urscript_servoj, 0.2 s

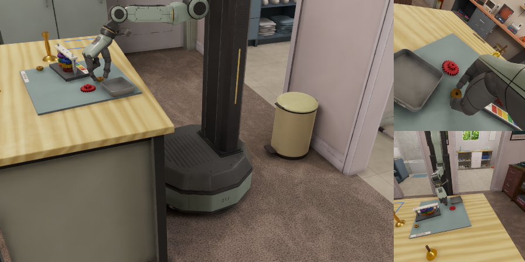R joints 6 -10 105 15 -60 -19, 498 25 775, -1 7 -100, 98 19 0, 16, tips 20 32 148, 20 80 150, 8 54 76, -14 51 67. Torso joints 706. Base. Camera 820 1522 1418, -40 -76 -52, -89 45 2
servoj([0.1065, -0.1831, 1.8329, 0.2662, -1.0527, -0.3305])
rq_move(220)
set_thumb([0.020, 0.032, 0.148])
set_index([0.020, 0.080, 0.150])
set_middle([0.008, 0.054, 0.076])
set_ring([-0.014, 0.051, 0.067])
set_torso([0.706])
set_base([0.000, 0.000, 0.0000])

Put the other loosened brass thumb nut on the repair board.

servoj([0.1062, -0.1826, 1.8709, 0.2602, -1.0905, -0.3186])
rq_move(204)
set_thumb([0.020, 0.025, 0.148])
set_index([0.019, 0.086, 0.150])
set_middle([0.008, 0.054, 0.079])
set_ring([-0.014, 0.050, 0.071])
set_base([0.000, 0.000, 0.0005])
